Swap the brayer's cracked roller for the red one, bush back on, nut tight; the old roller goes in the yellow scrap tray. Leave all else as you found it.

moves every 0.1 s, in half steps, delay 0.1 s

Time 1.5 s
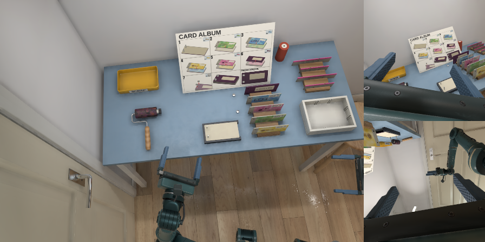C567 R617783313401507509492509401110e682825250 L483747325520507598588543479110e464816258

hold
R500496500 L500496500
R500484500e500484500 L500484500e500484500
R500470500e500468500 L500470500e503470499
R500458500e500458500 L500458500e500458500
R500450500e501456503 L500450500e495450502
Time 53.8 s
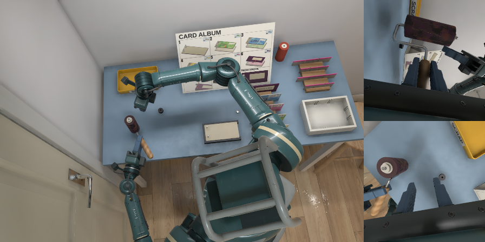C567 R438788390480598504529502596036e522742399 L435804362522500598500400500021e448810238

R447490451502500510500
R459504458503500508500
R474512474501500507500
R486512487
R495508496
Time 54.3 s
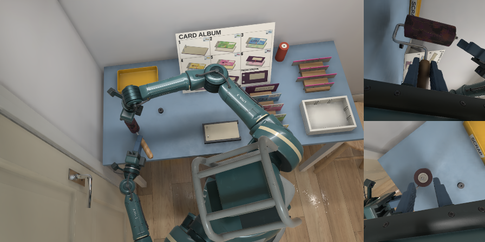C567 R425785378472596506529502596036e512741392 L434804362522500598500400500021e448810238

hold
hold
R497514501499500502496
R492528503
R491532505
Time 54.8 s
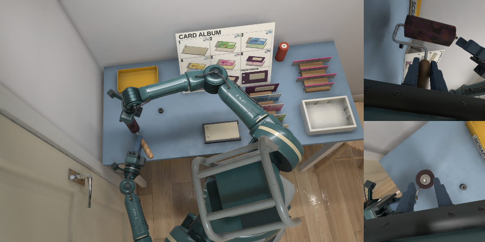C567 R424787377471596506529503596033e512742392 L434804362522500598500400500021e448810238

R493524501502500501468
R496514500
hold
hold
hold
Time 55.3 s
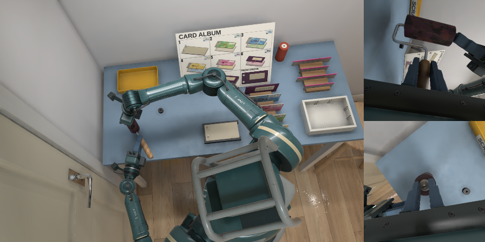C567 R422793378471595506529502596017e511745391 L434804362522500598500400500021e447810238

hold
R500490500
R502478501
R502474501
R504474500
R527476503
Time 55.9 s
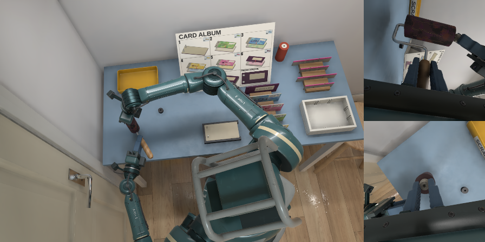C567 R422789378471595506529503596017e511743391 L435804362522500598500400500021e448810238

R557484505500502500500
R577504509
R584526508500502500500
R580552506
R569570506501502498500
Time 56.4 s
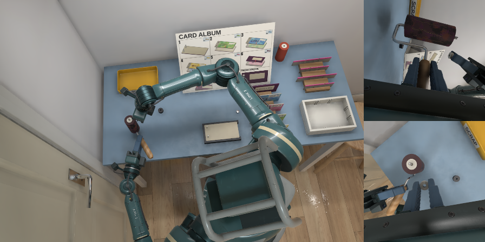C567 R438788380470595508531502595017e524743400 L434804362522500598500400500021e448810238

R557582505
R544590504500502500500
R531594503500502500500
R522592501502502501500
R515580500
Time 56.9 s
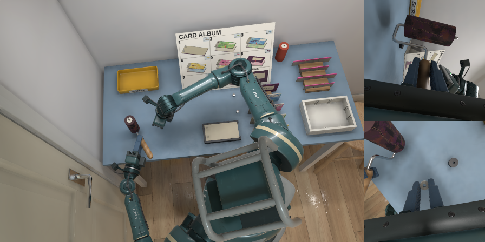C567 R452811381471595509532501595017e537754405 L435804362522500598500400500021e448810238

R509566500
R504548502
R500532500
R501516498
hold
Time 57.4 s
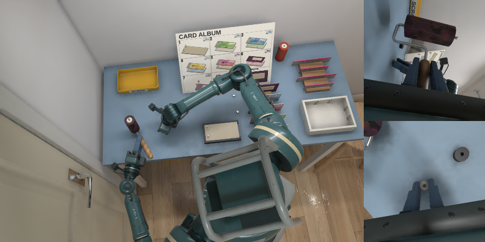C567 R454828381471595510533500594017e538761404 L434804362522500598500400500021e448810238

hold
R500502500501502498500
hold
R500502500500500500500
hold
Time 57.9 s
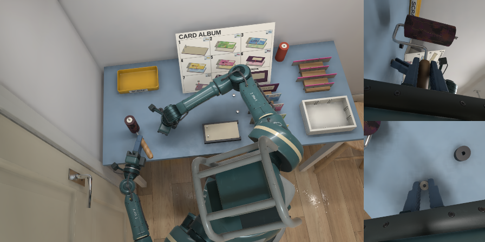C567 R454828381471595511534500594017e538761403 L435804362522500598500400500021e448810238

R502502501500500500513
hold
hold
hold
R498494499500500500540
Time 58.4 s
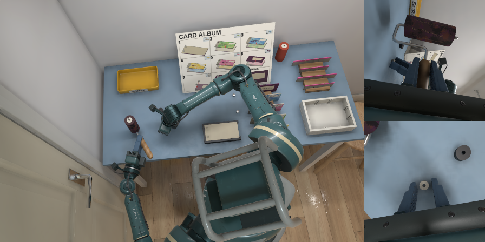C567 R455829381471595510533500594030e538762404 L434804362522500598500400500021e448810238

R497468501499500502540
R496440500501500503534
R490416498500498504500
R482400496499498506500
R469398497501498507500
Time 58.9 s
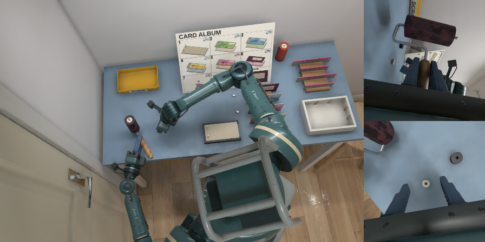C567 R453817381468594510533501594066e539756405 L434804362522500598500400500021e448810238

R455404493501496507500
R437414490501496507500
R424430489501498507500
R418458488501498507500
R420484487501498507500
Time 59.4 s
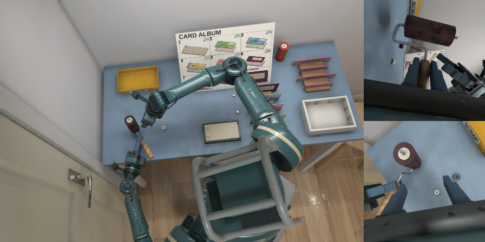C567 R439792379462592510530502595073e529746402 L435804362522500598500400500021e448810238

R440504492501498507500
R467514496
R486512498501500503500
hold
hold
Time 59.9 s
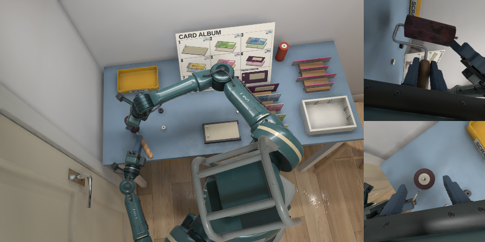C567 R425791377458590510529503596073e518747397 L434804362522500598500400500021e448810238

hold
hold
hold
R492516503499500502490
R484534506
R481542505
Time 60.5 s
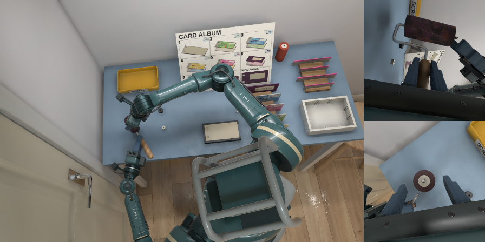C567 R424794378457590510529503596068e518747397 L435804362522500598500400500021e448810238

R481540505
R485534504
R489524504500500500460
R494512499500500500460
R498504499500500500460
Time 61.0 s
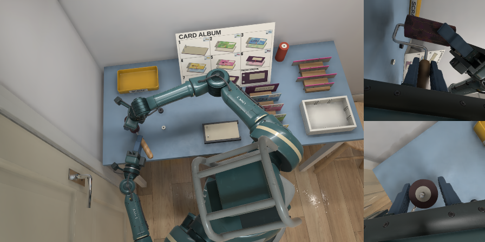C567 R420803379457590510529503596049e515752394 L434804362522500598500400500021e448810238

R500500500500502500460
R500498500500502500490
R500498500500500500490
R500500500500500500490
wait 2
R500474500
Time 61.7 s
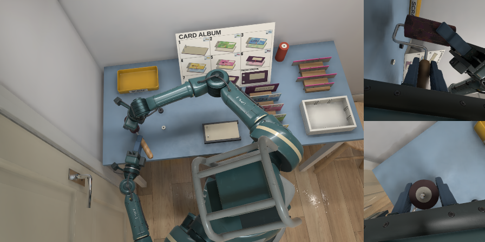C567 R420803379457590510530503595045e515752394 L434804362522500598500400500021e448810238

R501446503
R501426503
R501420503
R501418503
R501420503
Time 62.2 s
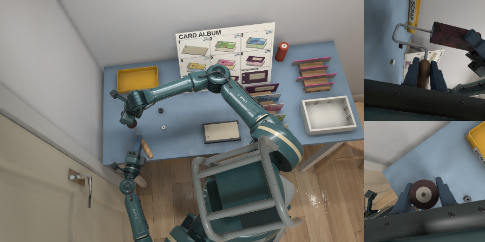C567 R420787379457590510529503596045e515745394 L435804362522500598500400499021e448811238

R498426504
R501438507
R508460532502504501500
R516480559502508501500
R522498579501510498500
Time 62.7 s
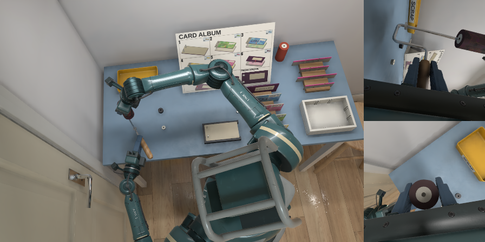C567 R421771384457590511531503595045e515737394 L434804362522500598500400500021e448811238

R524506591501512498500
R524512595503514499500
R524516595502514501500
R523518593500512500500
R521520592501512498500
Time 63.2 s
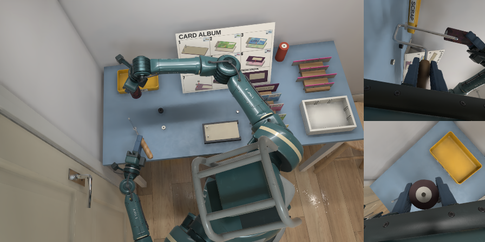C567 R428774410460590517542502591045e523738399 L434804362522500598500400500021e448811238

R519524591503512499500
R519532587502512501500
R519542582502512501500
R517552577502512501500
R512556558502512501500
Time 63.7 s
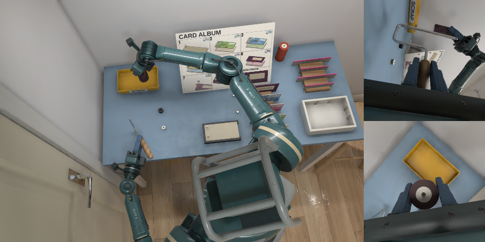C567 R433784434462590522552501585045e525742401 L435804362522500598500400500021e448811238

R507558540502510501500
R504548521502508501500
R502536510502506501500
R501518503
hold
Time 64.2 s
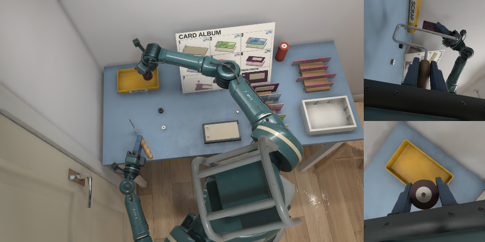C567 R435797442464590526559500581045e524748400 L434804362522500598500400500021e448811238

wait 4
R501498498
hold
hold
hold
R499528508
